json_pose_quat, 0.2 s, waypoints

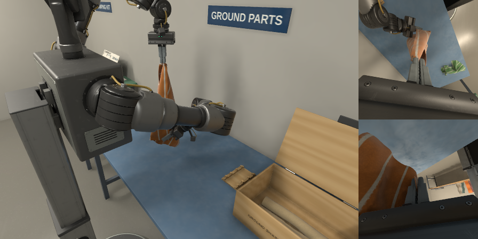R 403 42 146, -53 55 -64, -72 -70 0, 2. L 436 69 547, 0 0 -100, -69 72 0, 2. Base. Camera -119 -760 803, 53 69 -49, 79 -62 -1
{"right": {"position": [0.403, 0.042, 0.146], "rotation": [0.166, -0.835, 0.353, 0.388], "gripper": 0.002}, "left": {"position": [0.436, 0.069, 0.547], "rotation": [0.002, -0.375, 0.927, 0.000], "gripper": 0.002}, "base": [0.000, 0.000, 0.000]}

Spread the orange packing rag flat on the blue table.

{"right": {"gripper": 0.004}, "left": {"rotation": [0.002, -0.374, 0.927, 0.000], "gripper": 0.000}}
